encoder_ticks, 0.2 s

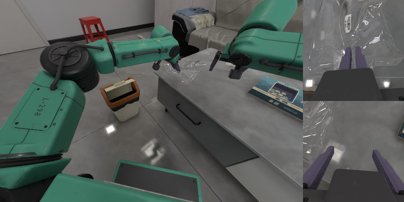R joints 140 47 -123 113 87 -77 80, 552 -218 587, 55 -20 -81, -34 -94 0, 80. L joints 110 13 -106 69 103 -50 16, 651 -41 514, 45 -40 -79, -65 -76 1, 8. Torso joints 194. Camera 130 13 824, 65 12 -75, 17 -98 0
3645,2586,651,3335,3034,1171,2962,80,3302,2196,837,2837,3225,1480,2229,8,194

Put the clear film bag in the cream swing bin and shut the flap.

3644,2586,651,3334,3034,1171,2962,80,3379,2222,829,2868,3266,1410,2306,5,194
